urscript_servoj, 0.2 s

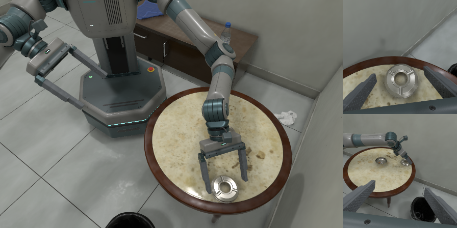R joints 68 34 -41 120 -103 78 13, 611 -38 809, 39 69 -61, 87 -49 1, 128. L joints 62 34 -52 71 38 -68 -143, 883 351 555, 63 8 -78, 13 -99 0, 124. Torso joints 353. Camera 1151 105 1319, -61 12 -78, 19 98 0
servoj([1.1876, 0.6016, -0.7234, 2.0922, -1.8055, 1.3650, 0.2253]) # right
rq_move(0) # right
servoj([1.0812, 0.5865, -0.9150, 1.2391, 0.6671, -1.1894, -2.4954]) # left
rq_move(8) # left
set_torso([0.353])

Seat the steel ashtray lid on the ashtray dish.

servoj([1.1870, 0.6019, -0.7228, 2.0922, -1.8047, 1.3643, 0.2244]) # right
servoj([1.0808, 0.5792, -0.9174, 1.2258, 0.6571, -1.1723, -2.4954]) # left
